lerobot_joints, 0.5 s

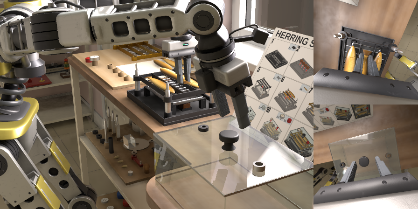R joints 116 58 -116 44 -67 83 -39, 536 -537 203, 28 12 -95, 39 -92 0, 55. L joints 91 9 -88 74 -89 87 -2, 495 -21 107, 4 -10 -99, -92 -40 0, 15. Torso joints 400. Base. Camera 365 -1313 539, 3 93 -37, 100 -5 -3
{"right_j1.pos": 115.9, "right_j2.pos": 58.0, "right_j3.pos": -115.7, "right_j4.pos": 44.3, "right_j5.pos": -66.9, "right_j6.pos": 83.4, "right_j7.pos": -39.1, "right_grip.pos": 50, "left_j1.pos": 91.1, "left_j2.pos": 9.5, "left_j3.pos": -87.6, "left_j4.pos": 74.3, "left_j5.pos": -89.3, "left_j6.pos": 86.8, "left_j7.pos": -1.6, "left_grip.pos": 13, "t1.pos": 399.9, "forward.pos": 0.0, "left.pos": 0.0, "turn_left.pos": 0.0}

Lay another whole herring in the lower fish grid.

{"right_j1.pos": 115.9, "right_j2.pos": 58.1, "right_j3.pos": -115.7, "right_j4.pos": 44.4, "right_j5.pos": -67.0, "right_j6.pos": 83.4, "right_j7.pos": -39.1, "right_grip.pos": 50, "left_j1.pos": 89.6, "left_j2.pos": 9.8, "left_j3.pos": -88.6, "left_j4.pos": 75.0, "left_j5.pos": -90.5, "left_j6.pos": 85.3, "left_j7.pos": -1.3, "left_grip.pos": 10, "t1.pos": 400.0, "forward.pos": -0.1, "left.pos": 0.0, "turn_left.pos": 0.0}
